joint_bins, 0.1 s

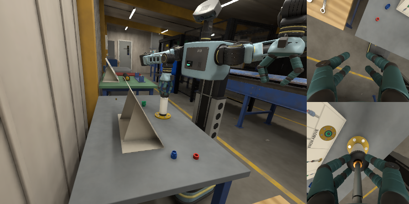R joints 75 29 -86 127 -103 95 72, 305 -39 174, 0 0 -100, -90 -43 0, 30, tips 19 -23 129, 19 23 130, -19 23 130, -19 -23 130. L joints 73 130 -55 122 -69 102 -81, 219 499 350, 0 0 -100, 20 -98 0, 36, tips 19 26 131, 19 -26 131, -19 -26 131, -19 26 131. Torso joints 708. Base. Camera 817 717 401, -47 -83 -31, -88 47 6

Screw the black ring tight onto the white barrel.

126 128 130 128 127 130 156 33 128 128 128 128 128 128 128 128 128 128 128 128 128 128 128 128 128 128 128 81 128 128 128 128 128 128 128 128 128 128 128 128 128 128 128 128
